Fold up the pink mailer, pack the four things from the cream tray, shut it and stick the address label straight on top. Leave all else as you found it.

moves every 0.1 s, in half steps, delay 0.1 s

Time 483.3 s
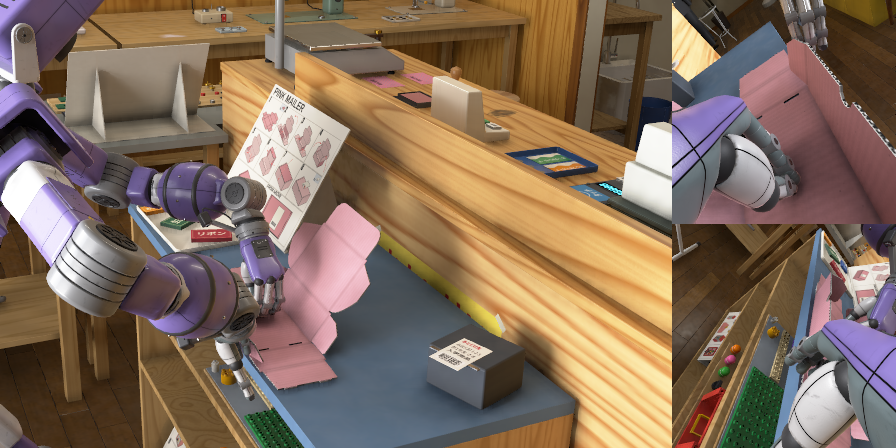C522 R470712607524597510467498594096t515488623i521606624m504606625r488606622e436632527 L471714667498600499453500588000t515456623i521451625m507452624r487449621e395669718

R533482556489492504500
R528478555482496501500
R510480556480502497500r498502500
R492482559481504492500r500501500
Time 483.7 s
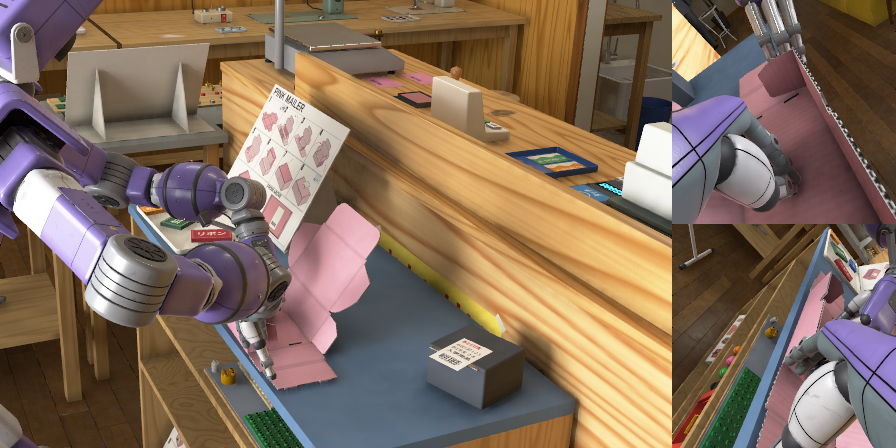C522 R476708618522598502462506592096t515488623i521606624m505602626r488607622e444637536 L471714667498600499453500588000t515456623i521452624m507452624r487449621e395669718

R469490550483506492500i500501500m500504499
R459486537486504495500i500504499m500501500r501499500
R473456512495502496500i501504499r500499500
R503426490i501503499
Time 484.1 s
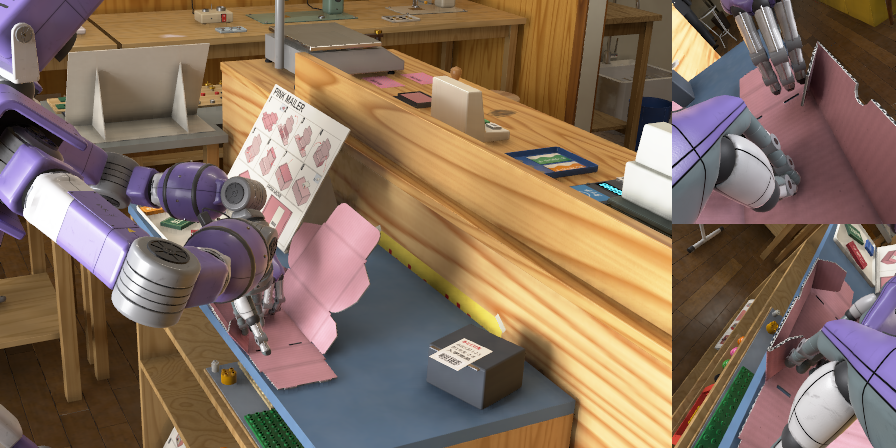C522 R471704626526596491466518592096t515488623i520605624m504607625r488607622e448639540 L471714667498600499453501588000t515456623i521451625m507452624r487449621e395669718

R541430466504502511500
R568460452504504524500i501500500
R589490445504508531500i500499500
R597510446503512532500
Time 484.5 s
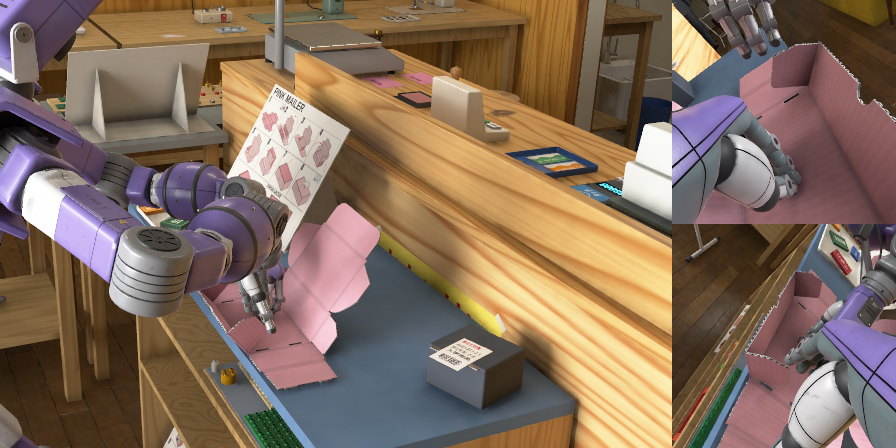C522 R479693619517598493466512593096t515488623i521606624m504607625r487607622e447635538 L471714667498600499453501588000t515456623i521451625m507452624r487449621e395669718

R599524463506520525500e525514532
R602534480507526513500
R602540496507532508500
R601544510505532509500
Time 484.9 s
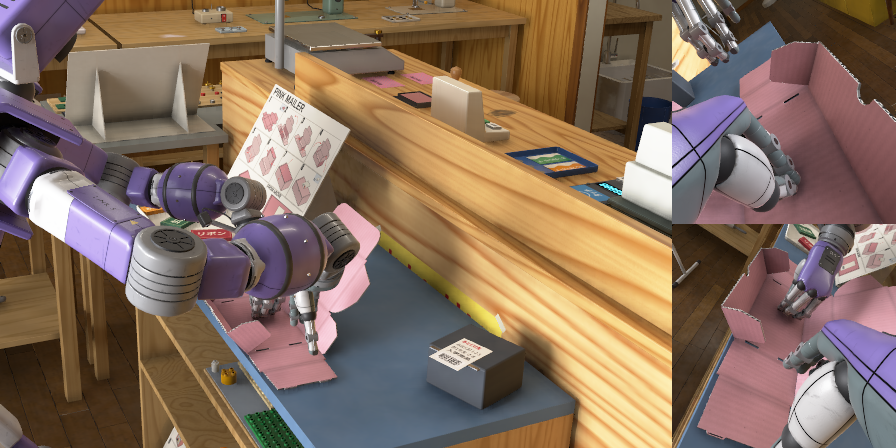C522 R499698612500600497479503598096t515488623i521602626m504607625r487607622e453639546 L471714667498600499453501588000t515456623i521451625m507452624r487449621e395669718

R592546528502530514500
R581546545498526519500
R544540554497516513500
R506532555496506505500
